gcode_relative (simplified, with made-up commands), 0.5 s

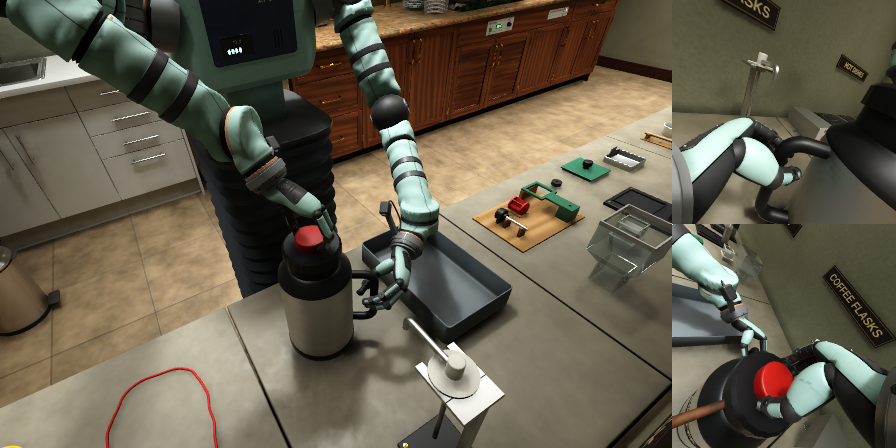R 447 -98 1049, 1 0 -100, 85 52 1, 43, tips 20 12 104, 18 70 105, 2 67 105. L 510 -26 919, -15 -89 -43, -99 17 0, 13, tips 12 -26 105, 17 -51 105, 3 -51 105. Base. Camera 874 -280 1453, -68 37 -63, 51 86 -5

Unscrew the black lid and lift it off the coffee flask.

T1 G91 G1 X-0.9 Y2.8 Z3.8 A0.0 B-0.1 C56.2 S28.8
T2 G91 G1 X-2.6 Y1.1 Z0.2 A0.0 B0.0 C0.0 S12.3
T2 M100 (thumb) 0.1 -1.0 -0.3
